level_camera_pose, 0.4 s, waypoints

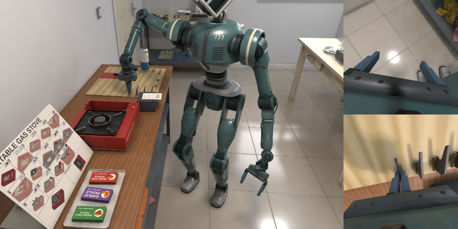R -287 775 1549, 1 100 0, 99 -1 -12, 4. L 439 1150 1042, -41 84 -34, -61 2 79, 110. Base. Camera 1618, 0 53 85, 100 1 0
R428694637501600500599499488004 L610788511459584466439502579110 B500500500

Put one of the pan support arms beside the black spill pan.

R428692637499600501599501488000 L610787511
